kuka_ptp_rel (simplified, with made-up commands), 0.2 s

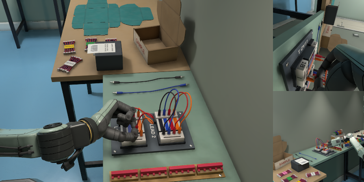R joints 25 -5 118 62 -77 -131, 574 -10 66, 89 2 -45, 0 100 5, 0, tips 23 45 129, 25 65 131, 8 54 76, -13 51 68. Torso joints 557. Base. Camera 516 -525 633, 8 77 -64, 100 -9 1

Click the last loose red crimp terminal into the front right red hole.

PTP_REL {A1 0.41, A2 -1.08, A3 -1.20, A4 2.38, A5 2.13, A6 -4.26}
